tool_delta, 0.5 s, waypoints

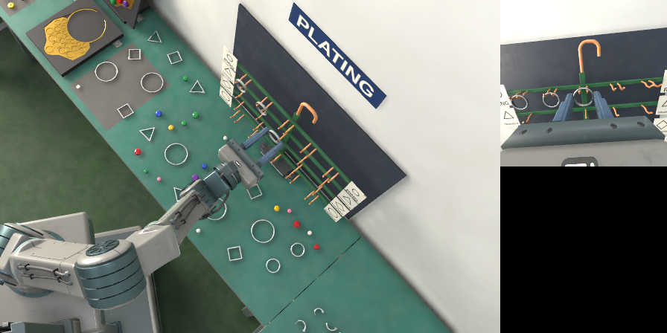R 157 1160 437, 75 -1 66, 66 1 -75, 39. Base. Camera 1485, 9 95 30, 100 -9 0

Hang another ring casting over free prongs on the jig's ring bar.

R487500532500500500489 B500500500
